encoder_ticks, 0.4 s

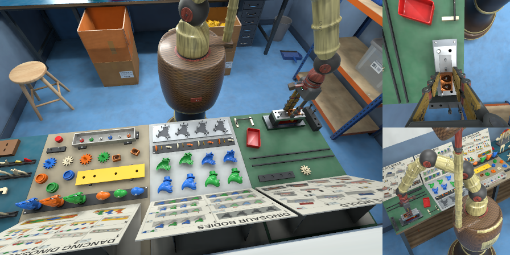R joints -53 25 35 89 0 31 -37, 367 446 95, -1 -1 -100, -100 1 1, 36. Torso joints 278. Base. Camera 877 -134 800, -56 10 -83, 14 99 2
1447,2327,2451,3061,2052,2403,1630,36,278,0,0,2048

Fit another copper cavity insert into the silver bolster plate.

1448,2320,2449,3066,2051,2407,1630,48,278,0,0,2048
